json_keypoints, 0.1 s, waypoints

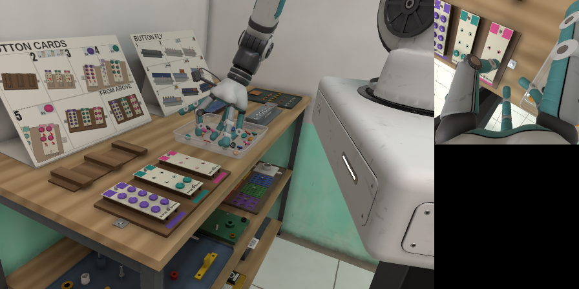R 359 -341 78, 34 28 -90, -70 -56 -45, 51, tips 0 -34 147, 113 -37 129, 20 27 147, -20 27 147, -112 -36 130. Base. Camera 264 410 393, 9 -91 -41, -99 -13 8
{"arm": {"points": [317.8, -374.6, 185.9, 383.8, -320.5, 94.3, 334.2, -360.5, 62.6], "thumb": [0.0, -33.8, 146.6], "index": [112.5, -36.8, 129.4], "middle": [19.5, 26.8, 146.5], "ring": [-19.8, 27.4, 146.7], "little": [-111.9, -36.3, 130.1]}, "base": [0.0, 0.0, 0.000]}

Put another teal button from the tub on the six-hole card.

{"arm": {"points": [310.0, -440.7, 186.8, 381.1, -400.3, 91.9, 323.8, -433.1, 62.5], "thumb": [0.0, -34.4, 147.0], "index": [112.6, -36.7, 129.3], "middle": [20.0, 27.2, 146.7], "ring": [-20.2, 27.9, 146.9], "little": [-113.1, -36.8, 129.4]}, "base": [0.3, 0.4, 0.000]}
